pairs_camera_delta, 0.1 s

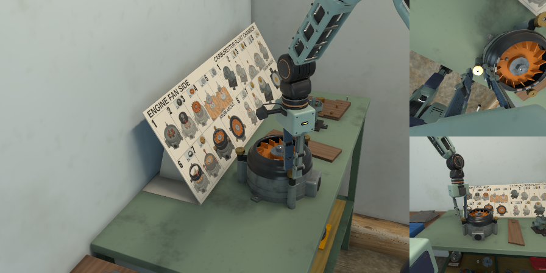R 230 79 1187, 7 86 50, -34 -45 83, 32. Base. Camera 807, -6 -87 -50

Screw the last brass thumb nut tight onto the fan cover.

position x=+0 y=+0 z=+0 rotation rx=-1.7 ry=-23.8 rz=-13.7 | base forward=+0 left=+0 turn_left=+0.0
